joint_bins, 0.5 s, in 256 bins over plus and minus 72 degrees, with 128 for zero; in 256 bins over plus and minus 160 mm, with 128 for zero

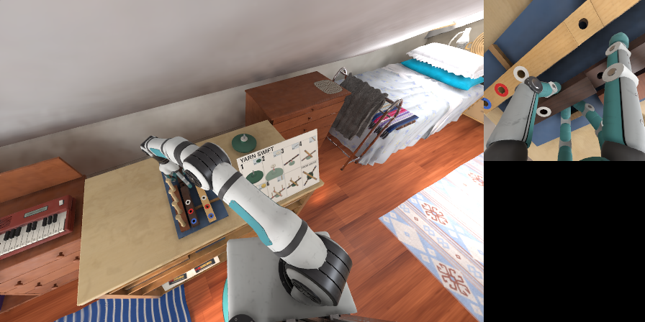R joints -46 67 54 -11 64 -60, 567 475 35, 7 -17 -98, -37 91 -18, 30, tips 0 -23 146, 100 -33 140, 11 21 145, -11 20 145, -99 -32 140. Torso joints 689. Base. Camera 18 184 828, 61 -5 -79, -8 -100 0

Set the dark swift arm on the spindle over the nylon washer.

137 122 138 150 115 108 25 128 128 128 127 128 128 130 126 127 127 127 127 133 130 131 128 128 128 128
